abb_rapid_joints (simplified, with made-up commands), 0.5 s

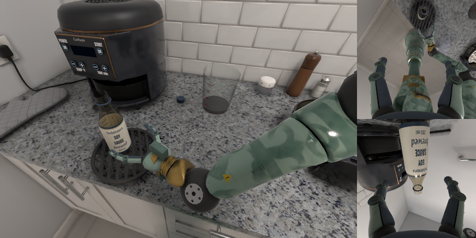R joints 22 35 -88 86 -89 -57 43, 342 -58 1026, 92 39 0, -39 92 0, 83, tips 0 -47 96, 0 47 97. L joints 105 22 -81 109 -72 99 0, 303 -2 1357, 0 0 -100, 0 -100 0, 83, tips 0 50 96, 0 -49 97. Torso joints 647. Camera 103 -41 1282, 65 -36 -67, -48 -88 0
T_ROB_R: MoveAbsJ [21.7,35.0,-88.4,85.7,-89.2,-57.4,43.1], v10, fine, tool0;
T_ROB_R: g_MoveTo 82.9;
T_ROB_R: Set_thumb [0.0,-47.1,96.3];
T_ROB_R: Set_index [0.0,46.7,96.8];
T_ROB_L: MoveAbsJ [105.3,22.1,-81.1,109.4,-72.0,98.8,-0.1], v10, fine, tool0;
T_ROB_L: g_MoveTo 83.2;
T_ROB_L: Set_thumb [0.0,49.7,96.4];
T_ROB_L: Set_index [0.0,-49.3,96.7];
Set_torso [646.7];

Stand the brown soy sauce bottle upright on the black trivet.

T_ROB_R: MoveAbsJ [19.6,40.5,-88.0,95.5,-88.2,-58.5,38.1], v80, fine, tool0;
T_ROB_R: g_MoveTo 83.2;
T_ROB_R: Set_index [0.0,47.0,97.0];
T_ROB_L: MoveAbsJ [105.2,22.0,-81.1,109.3,-72.0,98.8,-0.3], v10, fine, tool0;
